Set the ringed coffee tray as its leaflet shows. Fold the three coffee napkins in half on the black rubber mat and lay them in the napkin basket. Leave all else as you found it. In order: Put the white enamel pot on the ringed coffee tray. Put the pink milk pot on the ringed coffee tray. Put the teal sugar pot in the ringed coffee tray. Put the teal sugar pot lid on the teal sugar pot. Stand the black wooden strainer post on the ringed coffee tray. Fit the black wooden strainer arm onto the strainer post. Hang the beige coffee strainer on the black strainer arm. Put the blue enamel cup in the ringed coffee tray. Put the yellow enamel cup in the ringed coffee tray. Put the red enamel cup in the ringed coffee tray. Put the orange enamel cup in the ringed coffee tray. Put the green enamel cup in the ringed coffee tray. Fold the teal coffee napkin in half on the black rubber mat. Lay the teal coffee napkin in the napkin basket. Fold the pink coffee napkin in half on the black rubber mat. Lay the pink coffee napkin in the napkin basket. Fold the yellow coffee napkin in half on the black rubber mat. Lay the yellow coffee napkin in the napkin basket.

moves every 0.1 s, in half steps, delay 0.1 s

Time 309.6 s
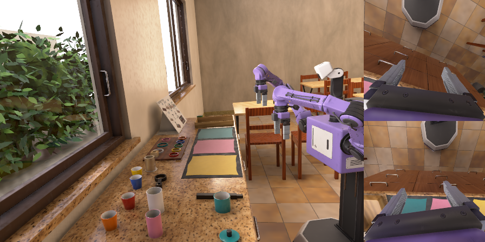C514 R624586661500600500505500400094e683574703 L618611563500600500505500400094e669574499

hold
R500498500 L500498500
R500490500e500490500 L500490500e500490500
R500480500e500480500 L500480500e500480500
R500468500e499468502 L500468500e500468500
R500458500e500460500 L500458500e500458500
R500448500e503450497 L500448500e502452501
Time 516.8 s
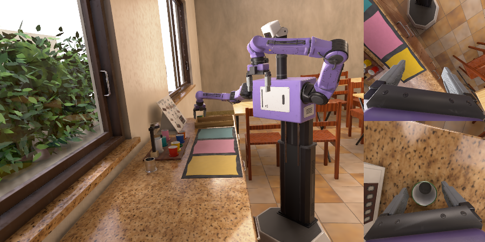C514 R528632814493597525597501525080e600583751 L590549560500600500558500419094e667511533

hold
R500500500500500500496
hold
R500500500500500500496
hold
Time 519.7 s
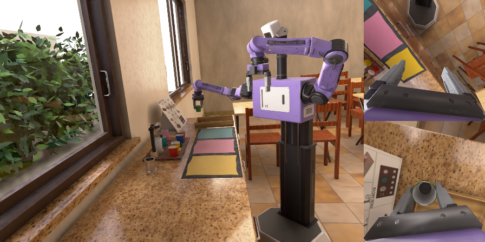C514 R525606796494596526597500523055e604576753 L590549560500600500558500419094e667511533

R481498381497504500500e511490502
R481500381497506500500e506486502
R481500381e497478503
R481500381498504499500e492474503
R482498379498504499500e477472502
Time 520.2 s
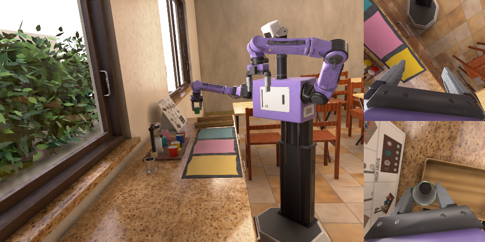C514 R520605770494596526598500520055e605572754 L590549560500600500558500419094e667511533

R482498379498504499500
R479498380498504499500
R479498380498506499500
R478498381
R478498381498506499500
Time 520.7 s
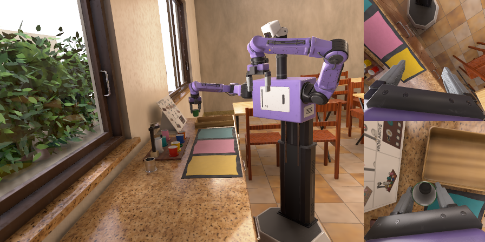C514 R516605743496596526599500516055e597565754 L590549560500600500558500419094e667510533

R475500381498506499500
R474500383497506500500
R471500383499506502500
R470500385499506502500
R467502385500506500500
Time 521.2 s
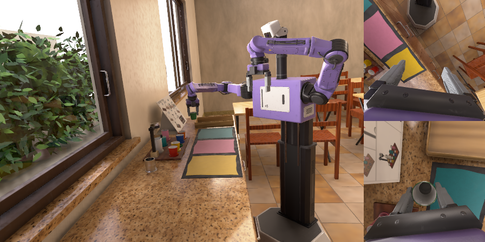C514 R509605716497597526599500511055e580561749 L590549560500600500558500419094e667510533

R466502386500508500500
R463502387500508500500
R461502388500508500500
R461500388499508502500
R461500388499508502500
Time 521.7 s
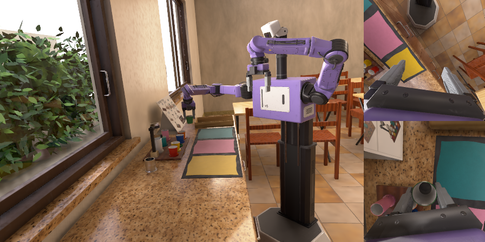C514 R501605690499596526600499505055e559562736 L590549560500600500558500419094e667510533

R460502390499508502500
R459502388499508502500
R459502388499508502500
R459502388500510503500
R460502390500510503500e451504395
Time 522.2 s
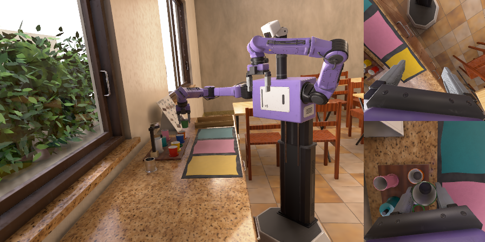C514 R491606665501597526600499498055e543563715 L590549560500600500558500419094e667510533

R460502390499508502500e457506390
R460506392499508502500e466508389
R460522408499506502500e476514398
R462542431500504503500
R470558461
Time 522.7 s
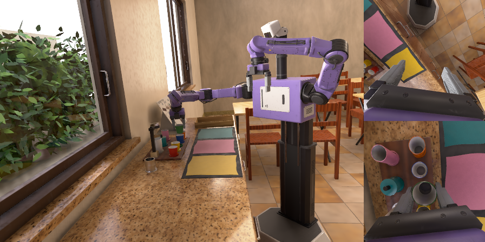C514 R483610642503596526600499492055e536566691 L590549560500600500558500419094e667511533

R479564485
R489560498499500502500
R495550503
R499534502
R500522503
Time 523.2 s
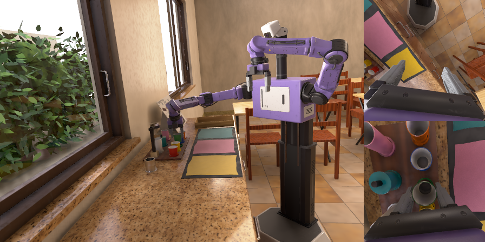C514 R480622640502597526600500491055e536571687 L590549561500600500558500419094e667511533

R499510502
hold
hold
hold
R502502501
R502504501
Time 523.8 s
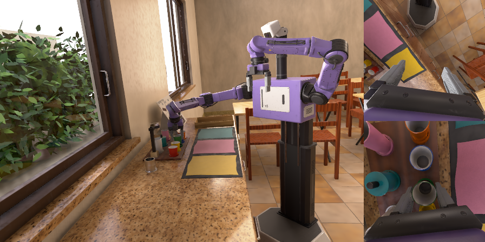C514 R480624640502597526600500492055e536571687 L590549560500600500558500419094e667511533

R502508501
R500508500500502500500
R500508500
R500508500e501512498
R500510500
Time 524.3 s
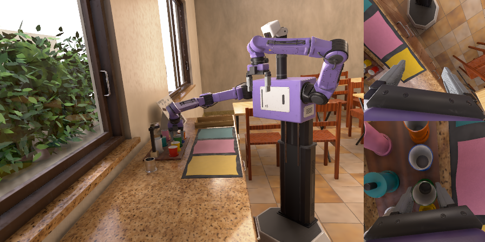C514 R480625640502597526600500491055e536572687 L590549560500600500558500419094e667511533

R500510500
R500508500
R500508500
R500510500
R500510500
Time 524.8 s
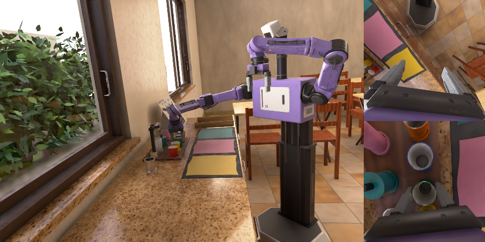C514 R480628640502597526600500491055e536574687 L590549560500600500558500419094e667511533

R500510500
R500508500
R502510501
R498500499
R500500500
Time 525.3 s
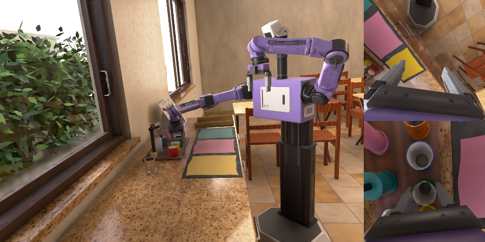C514 R480629640502597526600500491055e536574687 L590549560500600500558500419094e667511533

hold
hold
hold
hold
R500500500500500500519
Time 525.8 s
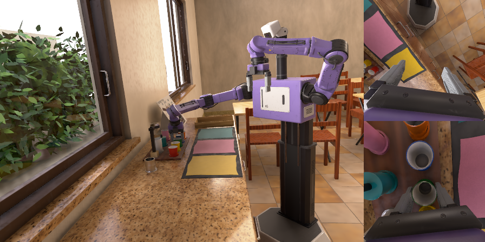C514 R480629640502597526600500491055e536574687 L590549560500600500558500419094e667511533

hold
hold
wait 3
R500490500
R500476500
R500450500
